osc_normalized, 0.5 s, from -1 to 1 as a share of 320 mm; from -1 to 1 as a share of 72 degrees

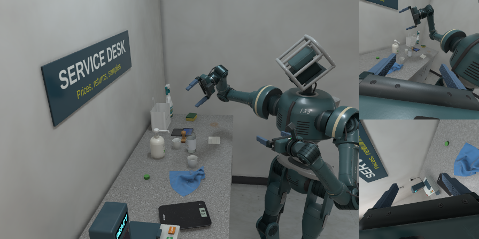R 409 -401 427, 87 -5 -48, -48 -2 -87, 110. L 378 85 372, -23 -97 -10, -97 23 -4, 110. Camera 1342 832 958, -52 -76 -39, -82 58 -4

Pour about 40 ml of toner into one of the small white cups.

[-0.090, 0.017, -0.577, -0.252, 0.557, -0.058, -1.00, 0.000, 0.000, 0.000, 0.000, 0.000, 0.000, -1.00]
